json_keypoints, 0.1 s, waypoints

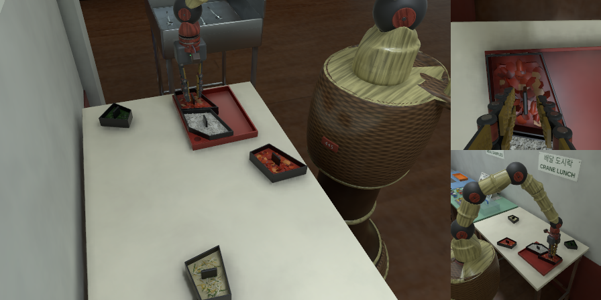R 419 -419 69, 0 0 -100, -94 34 0, 29. Base. Camera 983 460 745, -47 -58 -67, -78 62 0
{"arm": {"points": [418.1, -418.8, 188.6, 441.7, -427.3, 68.7, 395.5, -410.8, 68.5]}, "base": [0.0, 0.0, 0.000]}

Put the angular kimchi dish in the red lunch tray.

{"arm": {"points": [416.6, -404.7, 228.6, 439.7, -413.2, 108.7, 394.3, -396.8, 108.5]}, "base": [0.2, -0.3, 0.000]}
